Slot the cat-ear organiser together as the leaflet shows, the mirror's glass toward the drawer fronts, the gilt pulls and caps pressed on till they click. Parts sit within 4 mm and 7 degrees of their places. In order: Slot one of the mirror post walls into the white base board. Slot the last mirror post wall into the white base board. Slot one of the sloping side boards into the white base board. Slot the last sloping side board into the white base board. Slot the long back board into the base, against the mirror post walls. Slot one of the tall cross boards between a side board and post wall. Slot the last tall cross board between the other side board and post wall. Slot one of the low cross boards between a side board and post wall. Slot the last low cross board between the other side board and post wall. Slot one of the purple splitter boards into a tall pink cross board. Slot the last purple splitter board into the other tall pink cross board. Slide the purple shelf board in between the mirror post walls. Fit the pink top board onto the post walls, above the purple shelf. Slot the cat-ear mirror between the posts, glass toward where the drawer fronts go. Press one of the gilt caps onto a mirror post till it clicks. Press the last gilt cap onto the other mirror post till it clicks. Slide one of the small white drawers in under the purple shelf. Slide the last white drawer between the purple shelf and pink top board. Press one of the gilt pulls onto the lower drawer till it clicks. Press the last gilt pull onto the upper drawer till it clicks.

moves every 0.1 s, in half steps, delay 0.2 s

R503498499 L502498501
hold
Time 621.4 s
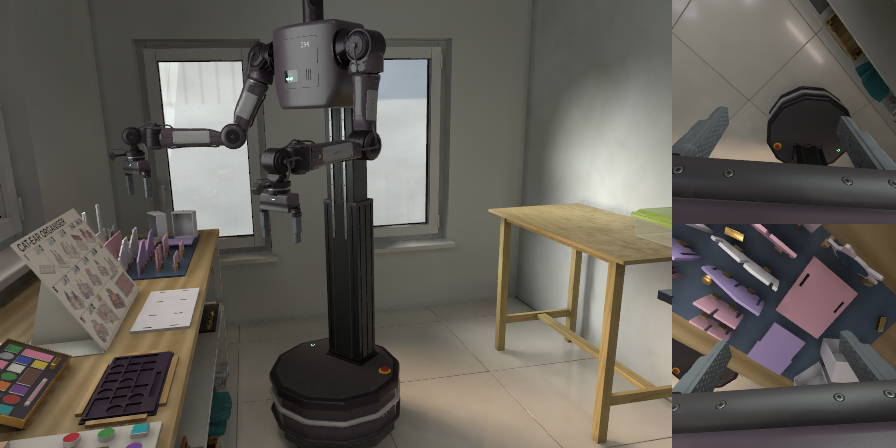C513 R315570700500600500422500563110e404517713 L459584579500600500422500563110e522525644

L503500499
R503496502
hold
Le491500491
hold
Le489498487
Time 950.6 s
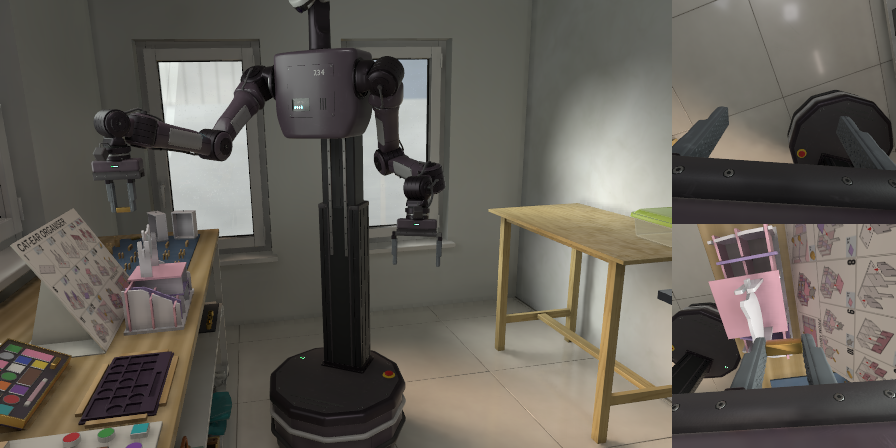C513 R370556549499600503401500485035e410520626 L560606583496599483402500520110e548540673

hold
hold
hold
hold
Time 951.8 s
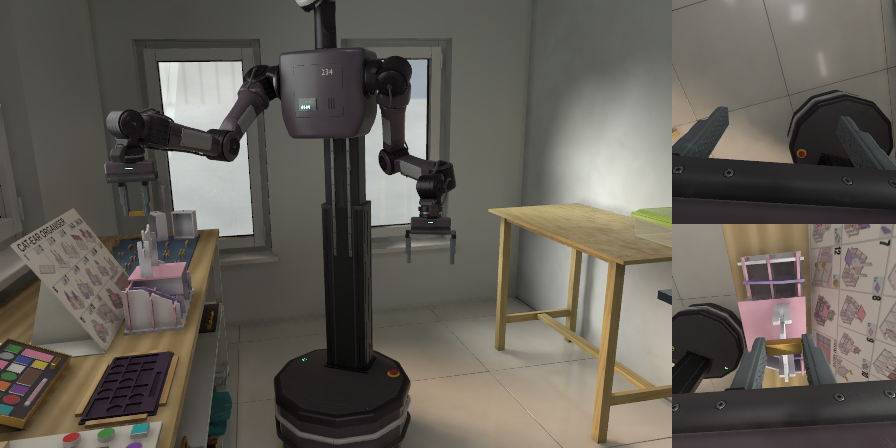C513 R375559544500600503402500482035e413521624 L564606584497599483402500517110e549540674

R503544503
R500528503
R500518503
R500512503
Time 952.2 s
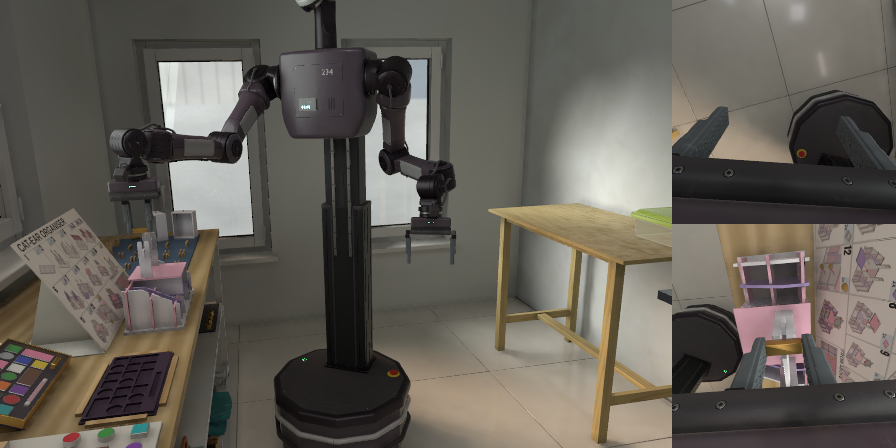C513 R376569544500600503402500482035e415522624 L564606584497599483402500517110e549540674

hold
R501500501
hold
hold
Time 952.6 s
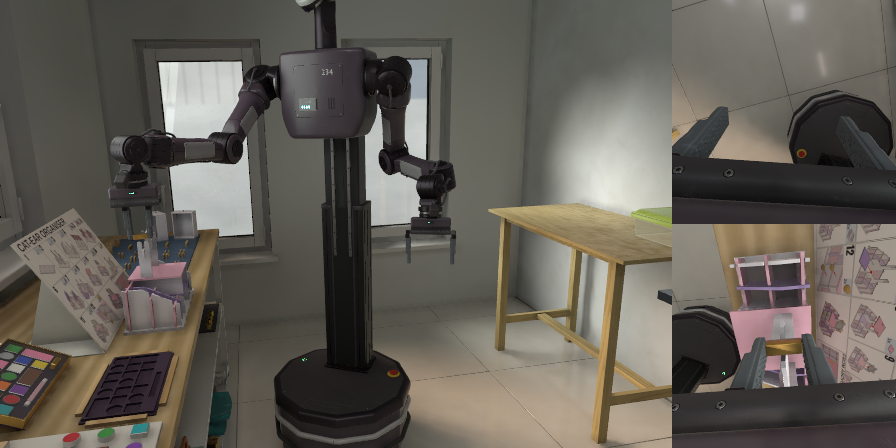C513 R376571544500600502402500482035e415522624 L564606584497599483402500517110e549540674

R500500506
R500504508
R502506510
R500506508
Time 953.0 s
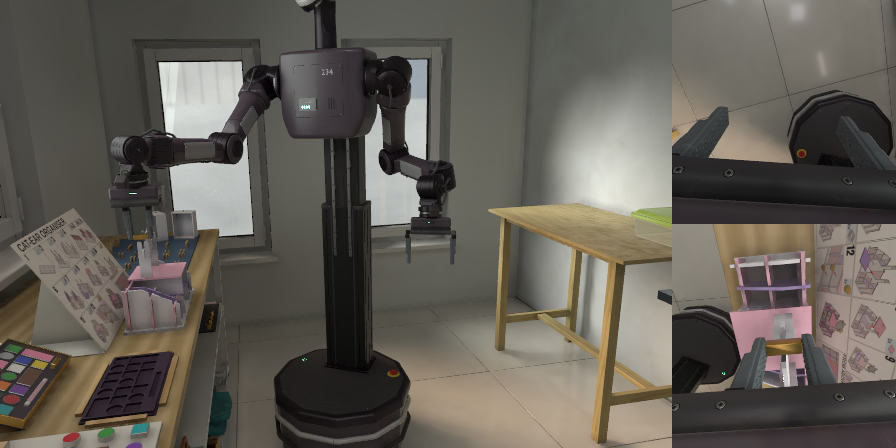C513 R376572545500600502402500482035e415523625 L564606584497599483402500517110e549540674

R500504506
R500504503
R501504501
R501502501497500500500
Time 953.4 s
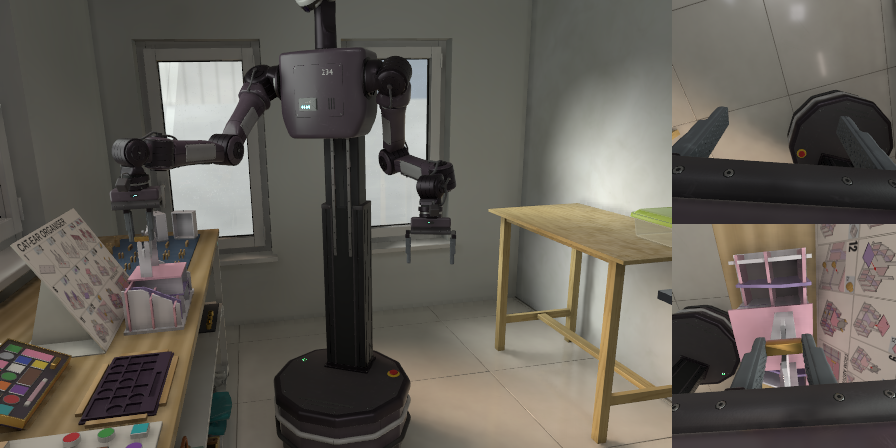C513 R376574545500600503402500482035e415524626 L564606584497599483402500517110e549540674

R500502503
R502504504
hold
hold
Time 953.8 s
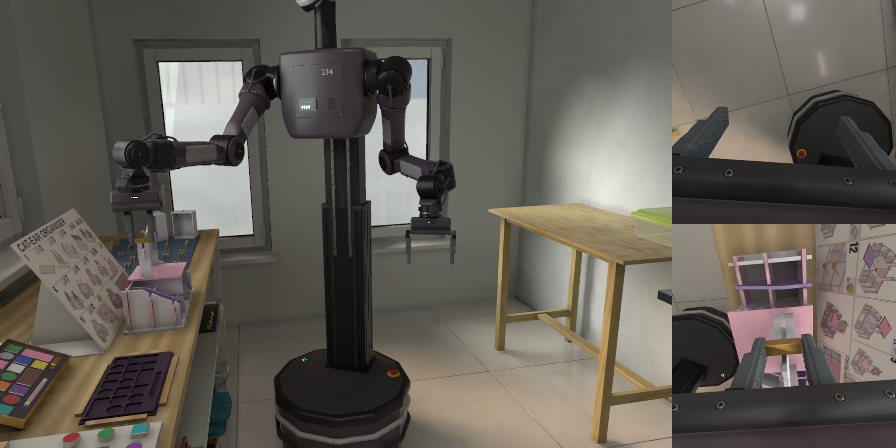C513 R376575545500600501402500482035e415524626 L564606584497599483402500517110e549540674

hold
R500502503
R500506503
R502510504
R502512504
